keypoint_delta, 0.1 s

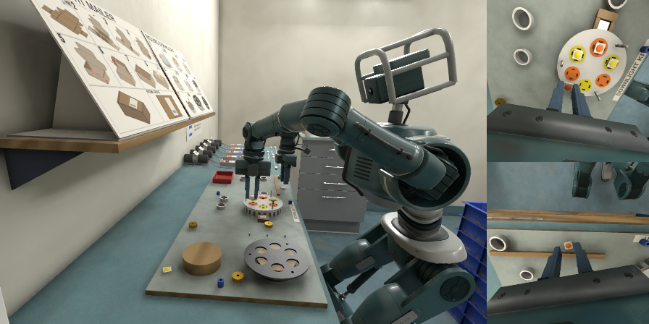R 188 340 1035, 0 100 0, 20 1 -98, 26. L 38 313 786, 0 100 -1, 100 0 -6, 17. Base. Camera 392, 1 25 97, 100 -3 0

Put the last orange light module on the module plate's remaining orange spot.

R500500500 L506508513494500502508500501 B500500500
